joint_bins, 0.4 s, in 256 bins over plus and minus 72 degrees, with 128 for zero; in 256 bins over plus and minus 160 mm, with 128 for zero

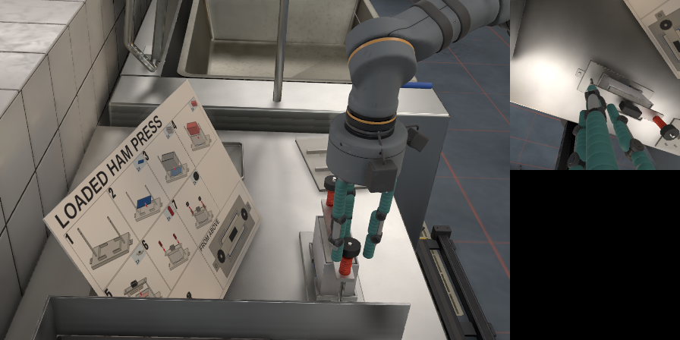R joints -5 -23 45 66 -25 84 -65, 615 225 149, -2 -2 -100, 93 -36 -1, 40. Torso joints 796. Base. Camera 801 899 706, -5 -84 -54, -100 3 5

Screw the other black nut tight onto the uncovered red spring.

133 121 127 131 128 124 50 56 128 128 128 128
